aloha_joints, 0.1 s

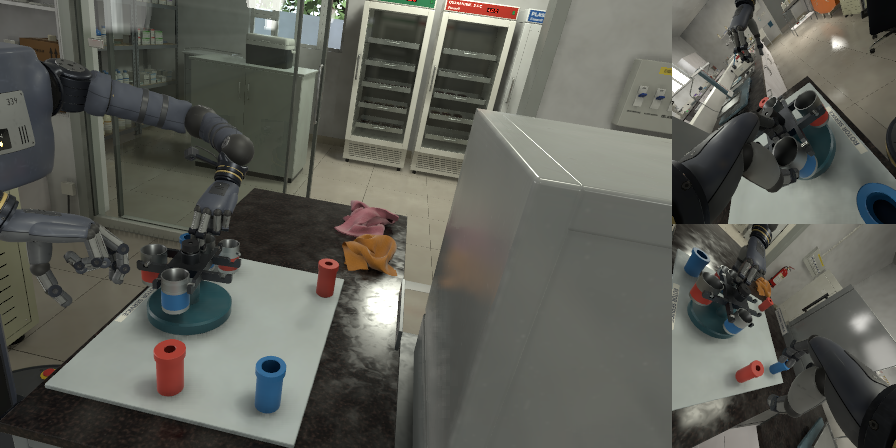R joints 51 74 -44 115 90 -49 -25, 526 -269 228, 34 6 -94, 53 81 24, 52, tips 15 13 124, 24 80 125, 6 80 125, -10 40 66, -21 39 59. L joints 71 43 -75 95 106 -57 -42, 518 74 139, -1 -15 -99, -9 98 -15, 43, tips 15 -18 124, 24 -76 125, 6 -74 125, -10 -43 56, -22 -42 50. Torso joints 684. Camera 935 -724 599, -16 90 -40, 97 23 13
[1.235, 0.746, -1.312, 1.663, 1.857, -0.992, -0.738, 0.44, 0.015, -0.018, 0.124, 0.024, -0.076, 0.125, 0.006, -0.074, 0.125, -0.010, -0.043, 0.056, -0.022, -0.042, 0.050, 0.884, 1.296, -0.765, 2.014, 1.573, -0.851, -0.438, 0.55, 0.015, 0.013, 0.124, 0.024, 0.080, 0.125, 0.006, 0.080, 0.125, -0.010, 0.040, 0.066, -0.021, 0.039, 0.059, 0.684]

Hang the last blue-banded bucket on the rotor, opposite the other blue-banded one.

[1.230, 0.745, -1.313, 1.661, 1.854, -0.989, -0.740, 0.29, 0.020, -0.061, 0.108, 0.021, -0.052, 0.119, 0.006, -0.054, 0.117, -0.010, -0.043, 0.056, -0.021, -0.041, 0.051, 0.884, 1.296, -0.765, 2.014, 1.573, -0.851, -0.438, 0.54, 0.015, 0.013, 0.124, 0.024, 0.080, 0.125, 0.006, 0.080, 0.125, -0.010, 0.040, 0.066, -0.021, 0.039, 0.059, 0.684]
